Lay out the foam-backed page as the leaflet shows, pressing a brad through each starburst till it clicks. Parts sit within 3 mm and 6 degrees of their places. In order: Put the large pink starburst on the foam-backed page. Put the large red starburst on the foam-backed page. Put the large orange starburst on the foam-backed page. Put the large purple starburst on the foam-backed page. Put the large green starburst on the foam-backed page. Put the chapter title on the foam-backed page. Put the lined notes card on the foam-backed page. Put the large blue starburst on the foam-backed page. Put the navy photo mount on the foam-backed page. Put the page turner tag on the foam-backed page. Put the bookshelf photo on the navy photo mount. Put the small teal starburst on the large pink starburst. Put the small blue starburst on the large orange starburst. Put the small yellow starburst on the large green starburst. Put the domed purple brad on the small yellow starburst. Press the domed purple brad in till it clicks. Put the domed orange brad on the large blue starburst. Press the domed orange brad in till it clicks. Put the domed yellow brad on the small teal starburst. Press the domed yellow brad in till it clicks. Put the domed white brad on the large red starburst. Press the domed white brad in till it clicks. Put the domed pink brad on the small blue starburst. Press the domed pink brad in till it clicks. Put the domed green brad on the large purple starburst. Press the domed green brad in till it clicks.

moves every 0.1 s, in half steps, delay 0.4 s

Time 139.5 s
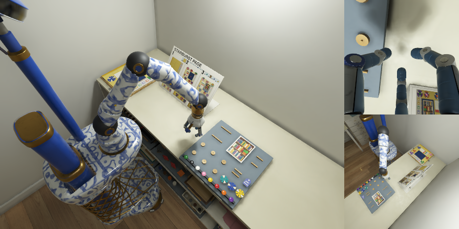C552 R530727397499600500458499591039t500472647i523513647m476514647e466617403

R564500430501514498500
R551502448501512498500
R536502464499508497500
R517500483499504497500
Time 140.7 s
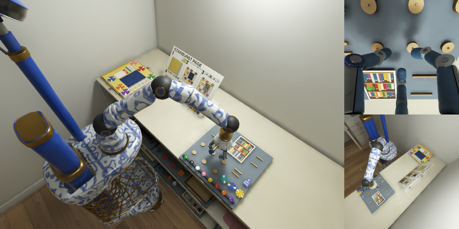C552 R558726367500600500478500597039t500472647i523513647m476514647e487634390

B499459501
B499453501
B499451501
B499450500
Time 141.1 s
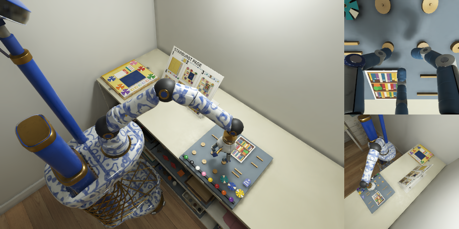C552 R562726363500600500478500597039t500472647i523513647m476514647e490634386

B499451500
B499454501
B499460501
B500468500
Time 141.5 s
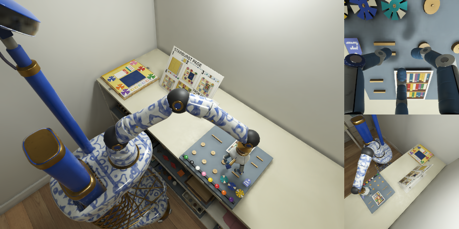C552 R576726347500600500477500597039t500472647i523513647m476514647e503634372

B500478500
B500488500
hold
hold
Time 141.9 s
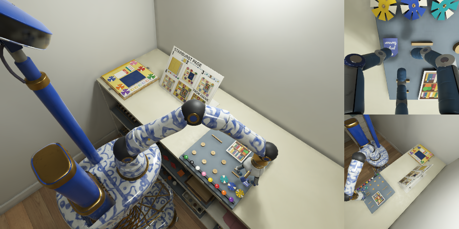C552 R588727335500600500477500597039t500472647i523513647m476514647e516634358

hold
hold
R500500500
hold
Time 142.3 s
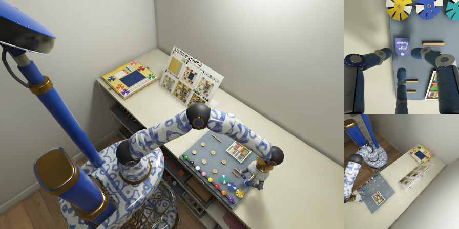C552 R592726330500600500477500597039t500472647i523513647m476514647e520634354

hold
R500502500
R498512499
R496524501498500499500
R496528501
R497526501
R498522499
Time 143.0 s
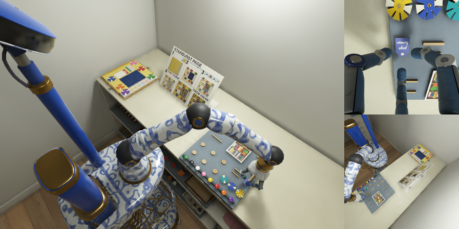C552 R592727330500600500477500597039t500472647i523513647m476514647e520634354

R500516500
R500508500
hold
hold
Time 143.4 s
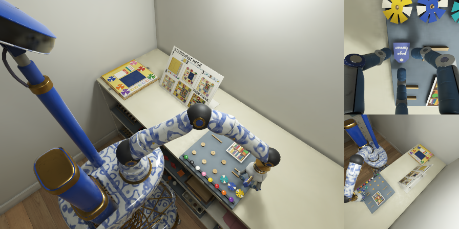C552 R591732331500600499477501597039t500472647i523513647m476514647e521636354

Rt500503500i497499500m503498500
Rt500505500i495498500m504497500
Rt500505500i495497500m504497500
Rt500505500i496497500m505497500
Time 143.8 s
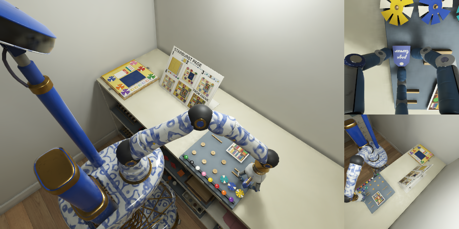C552 R591734330500600499477501597039t500472647i523513647m476514647e521637354

Rt500501499i499499499m501500499
hold
hold
hold
hold
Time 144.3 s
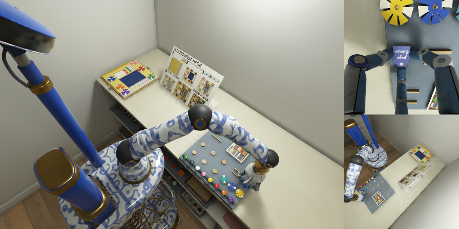C552 R591734330500600499477501597031t500476647i520512647m480511647e521637354

R500496500
R500490500
R500482500
R500476500
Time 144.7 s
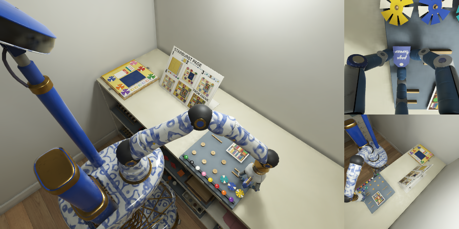C552 R591734330500600499477501597031t500476646i520512647m480512646e521637354

R500470500
R500468500
R500478500
hold
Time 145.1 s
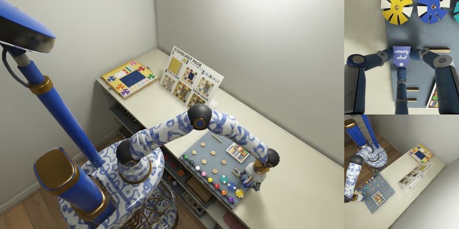C552 R591732330500600499477501597031t500476646i520512646m480512646e521636354

hold
Ri499498499
hold
B500504500
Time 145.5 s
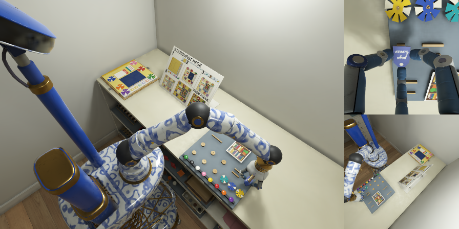C552 R591727330500600499477501597031t500476646i520512646m480512646e519633354

Rt500501500 B500512500
Ri500499500 B500521500
B500530500
B500537500
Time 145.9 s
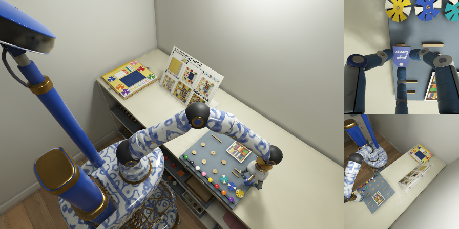C552 R591727330500600499477501597031t500476646i520512646m480512646e519633354

B500545500
B501550500
B501555500
B500558500
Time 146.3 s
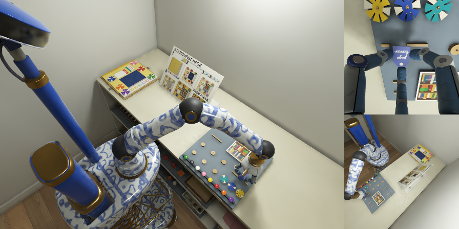C552 R584727338500600499477501597032t500476647i520512646m480512646e514633360

B500561499
B500563499
B500562500
B500559500
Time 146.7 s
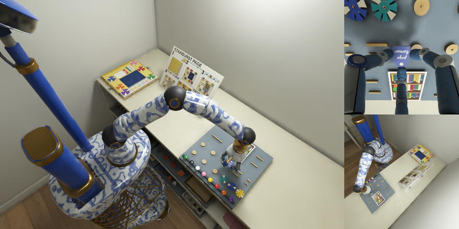C552 R572727351500600499477501597032t500476647i520512646m480512646e500633375

B501555500
B501551500
B500545500
B500538500
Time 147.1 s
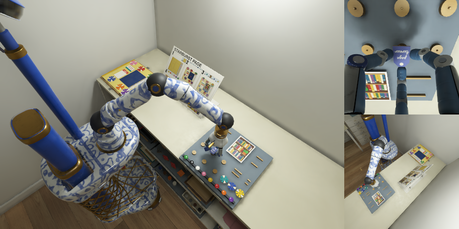C552 R552727372500600499477501597032t500476647i520512646m480512646e482633393

B500530500
B500522500
B500513500
hold
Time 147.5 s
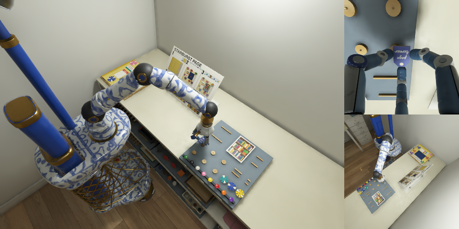C552 R538727387500600499477501597032t500476647i520512646m480512646e467633409

hold
hold
hold
hold
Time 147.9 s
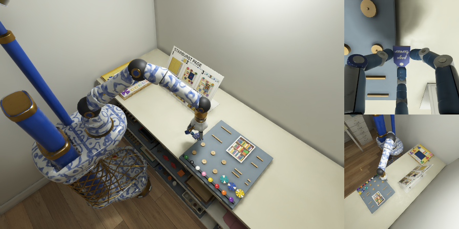C552 R532727393500600499477501597032t500476647i520512646m480512646e461633416

hold
R486500514
R471500532
R451498553
R438498567
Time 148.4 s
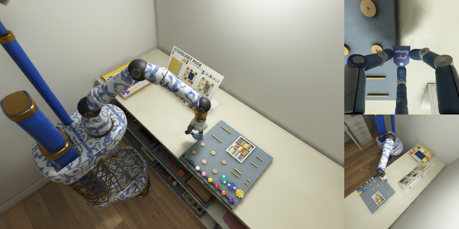C552 R532727393500600499477501597032t500476647i520512646m480512646e461633416

R427498578
R424498581
R421498582e439460540
R421498582e440466538
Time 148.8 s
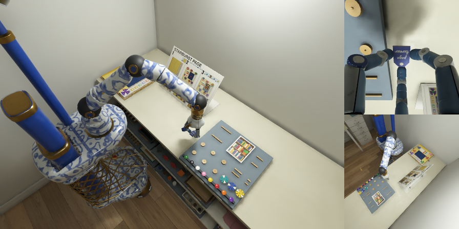C552 R527727399501600499478501597032t500476647i520512646m480512646e456629420

R421498582e440468531
R422498580e442472524
R421500582e443474522
R423500583e444478518
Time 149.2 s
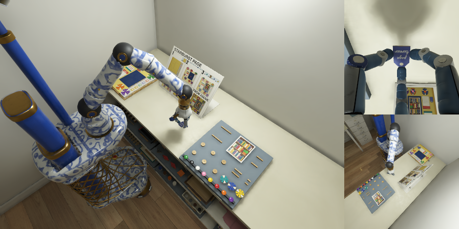C552 R511727416501600499478501597032t500476647i520512646m480512646e444619428

R424498581500498500500e447480517
R422498580e448482515
R422500580e452486515
R424500581501500503500e455490513
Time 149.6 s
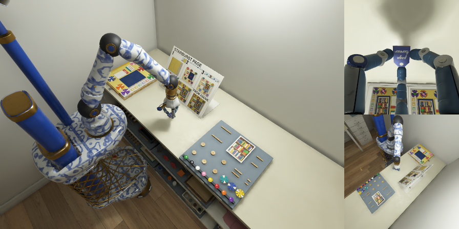C552 R494727433501600499478501598032t500476647i521512646m480512646e431613434

R423500583e457492514
R424498581e459494513
R423500578e459496513
R422500580e460500515
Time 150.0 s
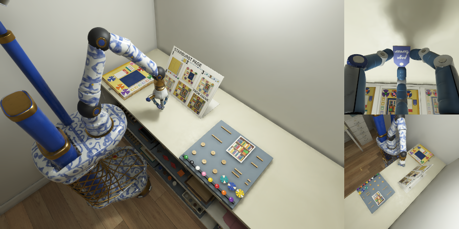C552 R478727450501600499477501597032t500476647i521512646m480512646e419609437

R423500583e463502519
R423498583e465502521
R423500583502500501500i499499500
R424500581
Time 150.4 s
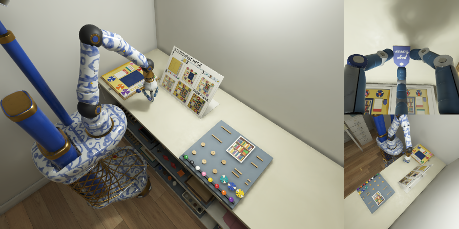C552 R462727468501600499477501597032t500476647i521512646m480512646e410608440

R424500581
R424500581
R421500582
R424500581
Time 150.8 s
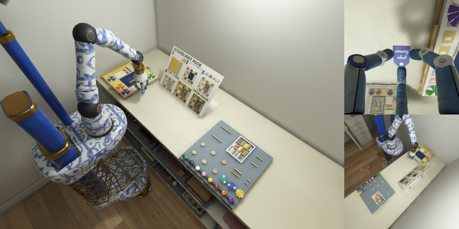C552 R447726483501600499477501597032t500476647i521512646m480512646e402608445

R424500581e462524535
R424500581e462528535
R423500583e464530536
R423502583e467532537
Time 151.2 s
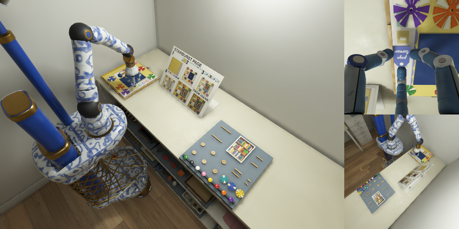C552 R431727500501600499477501597032t500476647i521512647m480512646e395611451

R424502581e467536537
R425500579e467540537
R428500576504500501500e470542536
R437500569
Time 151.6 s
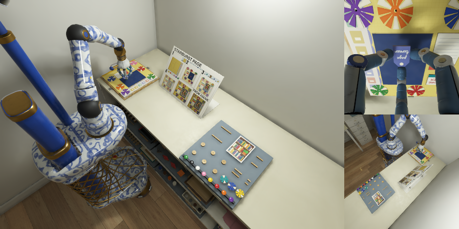C552 R412726520501600499477501597032t500476647i521512647m480512646e387617459

R451500553
R467500537
R484500520
R495500507
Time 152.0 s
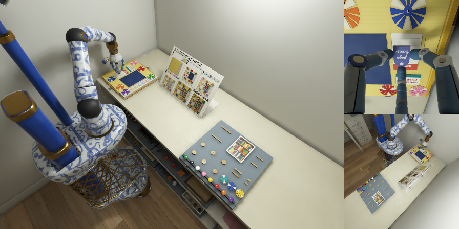C552 R396727537501600499477501597032t500476647i521512647m480512646e380626467

hold
hold
R497512501
R494526504499498502500
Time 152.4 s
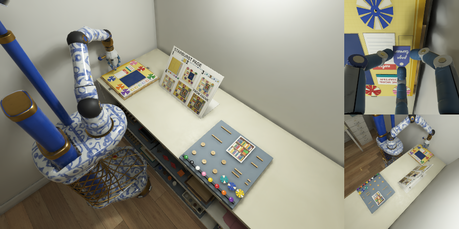C552 R389727545501600500477500597032t500476647i521512647m480512646e378632471

R492532505
R494528504
R499522502
R500518500
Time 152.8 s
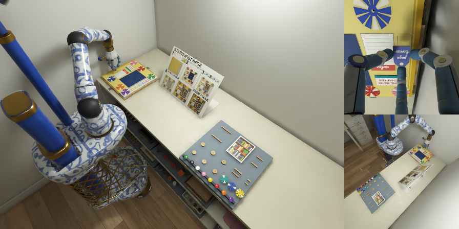C552 R388728545500600500477500597032t500476647i521512647m480512646e378632471

hold
R501502498
Ri500499500
Rt500499500i501500500
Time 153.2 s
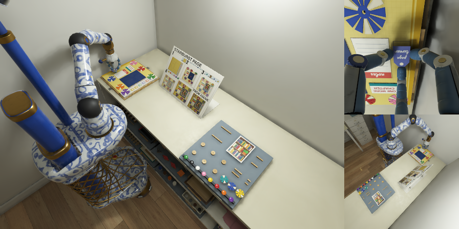C552 R387734546500600500476500597032t500476647i521512647m480512646e378635474

Rt500498500i501501500m499501500
Rt500498500i502501500m498501500
hold
Rt500499500i502501500m498501500
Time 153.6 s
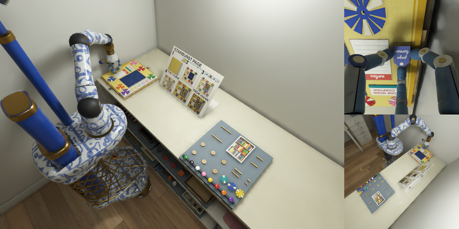C552 R387735546500600500476500597032t500476647i521512647m480512646e378636474

Rm498501501
hold
hold
R500494500
R500488500
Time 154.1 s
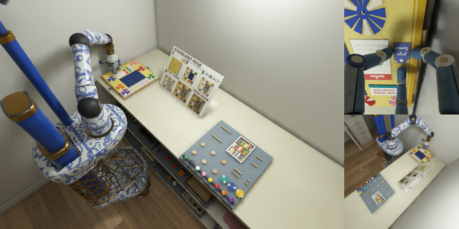C552 R387735546500600500476500597036t500474647i523513647m478513646e378636474

R500482500
R503476499
R509468493500498500500
R523464483500494500500t500497500i502501500m497501500
R548474462500488500500t500492500i507504500m493504500
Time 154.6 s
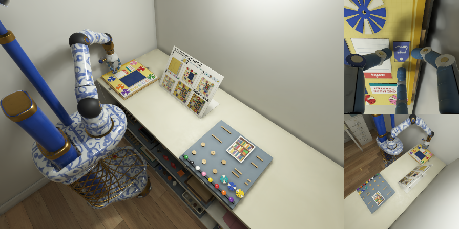C552 R387733546500600500476500597038t500473647i523514647m477513647e378635474

R572490443500482500500t500487500i511506500m488507500
R584498433498480499500t500484500i515508500m485509500e535458468
R587498431498478499500t500482500i516509500m484509500e536464471
R587498429497478501500t500482500i517509500m484509500e541468470
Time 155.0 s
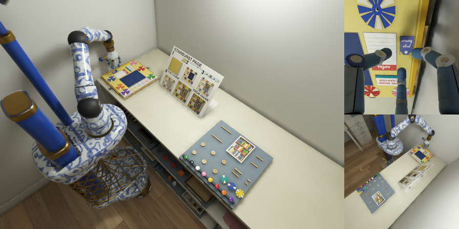C552 R389728544500600500475500597039t500473647i524514647m477514647e379631471

R589498430497480501500t500482500i517510500m484509500
R588498432498480499500t500482500i516510500m483510500
R587498431498478499500t500485499i513508499m486508499
R586498433498480499500
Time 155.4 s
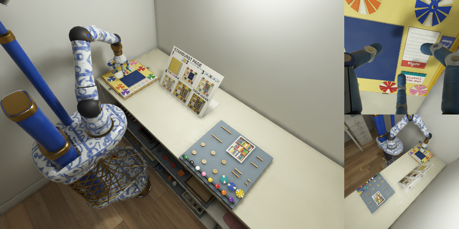C552 R408727530499600500459499591079t500452647i541523647m459523647e387622464

R588500432498480499500t500496500
R588500432498480499500
R588498432499478502500e538490478
R587498431499478502500
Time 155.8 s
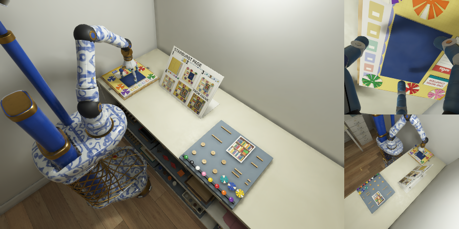C552 R427726515499600500446499584121t500431647i559534647m441534647e396616458

R587500431498480499500
R588500432498480499500
R588500432498480499500
R588498432500480500500
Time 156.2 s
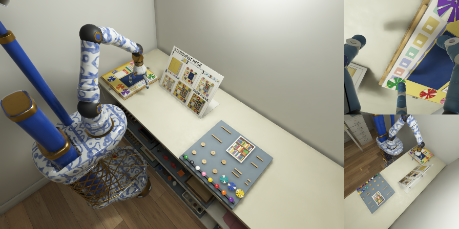C552 R446726501498600500433499574126t500429647i561535646m439535646e406613452

R587498431500480500500
R586500433500480500500
R588500434500478500500e545512487
R588500432500478500500
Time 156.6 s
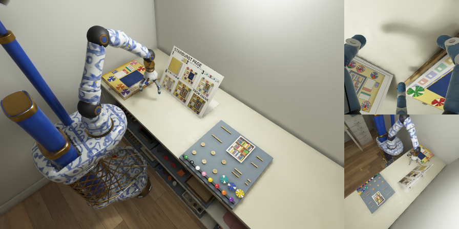C552 R464726486498600499423499564126t500429647i561535646m439535646e415613447

R587500431498480499500
R589500430498480499500
R588500434500480500500
R580500438500482500500
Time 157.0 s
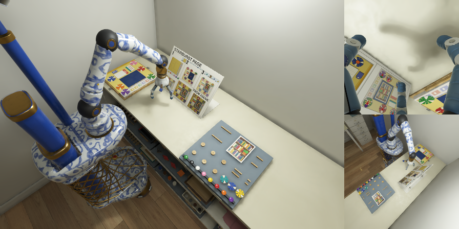C552 R481726474497600499415498552126t500429647i561535646m439535646e426615443

R574500444501484498500
R556500457501486498500
R539500469500490500500
R520498486
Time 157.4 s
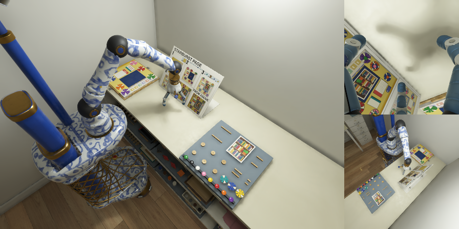C552 R501726458497600498407498537126t500429647i561535646m439535646e437619439

R506500494
hold
hold
hold
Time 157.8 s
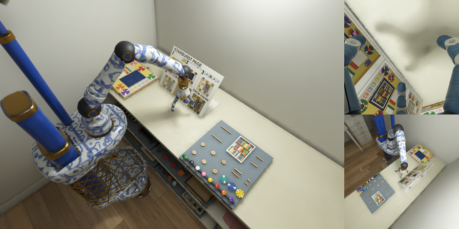C552 R511726450497600498404497529126t500429647i561535646m439535646e445623434

B500497500
B500491500
B500483500
B500476500
B500470500
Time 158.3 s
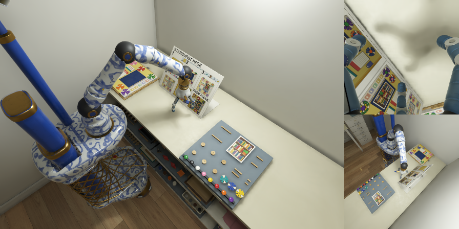C552 R512726449497600498404498529126t500429647i561535646m439535646e446623434

B500464500
B499457500
B499453500
B500448500
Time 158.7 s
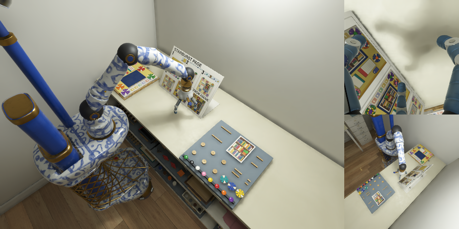C552 R516726445497600498404498529126t500429647i561535646m439535646e450623429

B500445500
B500442500
B499439500
B499439500
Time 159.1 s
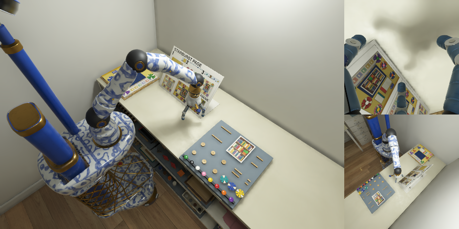C552 R528726431497600498404498529126t500429647i561535646m439535646e462623416

B500438500
B500439500
B500440500
B499443500
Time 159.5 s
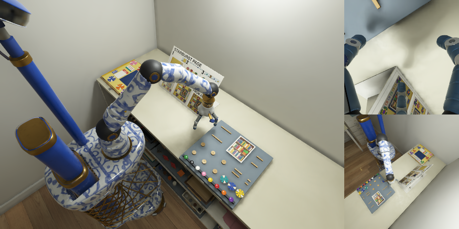C552 R545726414497600498404498529126t500429647i561535646m439535646e478623399

B499447500
B500450500
B500454500
B500459500
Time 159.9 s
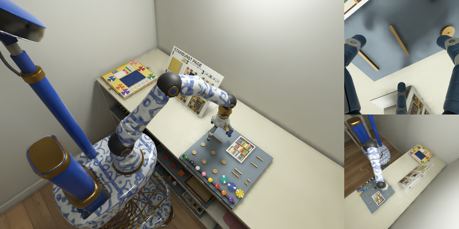C552 R563726395497600498404498529126t500429647i561535646m439535646e496623380

B500465500
B500472500
B499479500
B500486500
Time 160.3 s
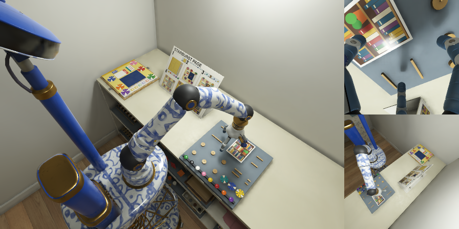C552 R576726381497600498404498529126t500429647i561535646m439535646e510623364

B500493500
hold
hold
hold
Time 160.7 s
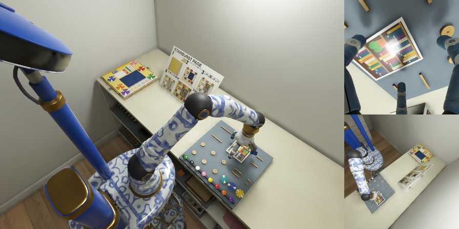C552 R585726371497600498404498529126t500429647i561535646m439535646e519623355

hold
hold
R499514502
R498528506498500499500
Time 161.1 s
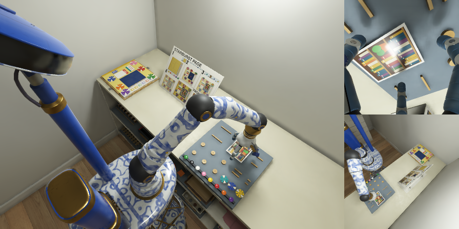C552 R587726369497600498404498529126t500429647i561535646m439535646e520623354

R498534506
R497530503
R498524499
R500518500
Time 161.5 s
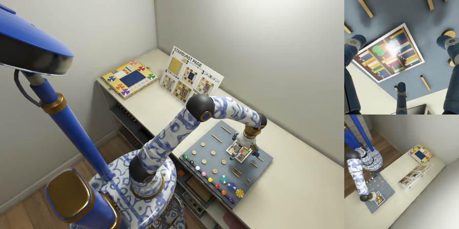C552 R587726369497600498404498529126t500429647i561535646m439535646e520624354

R499510502
hold
hold
R500502500t500504500i497498500m503498500
